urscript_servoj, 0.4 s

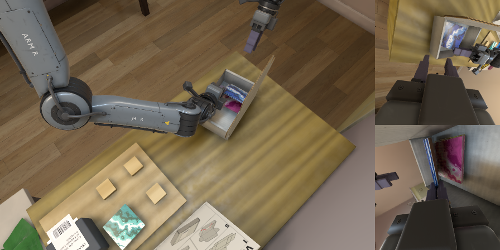R joints 18 26 -55 75 -44 3 97, 360 9 74, 1 82 -57, -2 -57 -82, 7. L joints 29 52 -58 101 -57 -8 116, 378 168 160, 0 -53 -85, -1 -85 53, 40. Torso joints 787. Base. Camera 525 -438 814, -25 33 -91, 84 53 -4
servoj([0.3134, 0.4590, -0.9657, 1.3138, -0.7675, 0.0547, 1.6894]) # right
rq_move(236) # right
servoj([0.5146, 0.9023, -1.0199, 1.7588, -0.9981, -0.1417, 2.0316]) # left
rq_move(147) # left
set_torso([0.787])
set_base([0.000, 0.000, 0.0000])

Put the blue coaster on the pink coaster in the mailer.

servoj([0.3128, 0.4583, -0.9682, 1.3134, -0.7644, 0.0465, 1.6862]) # right
rq_move(58) # right
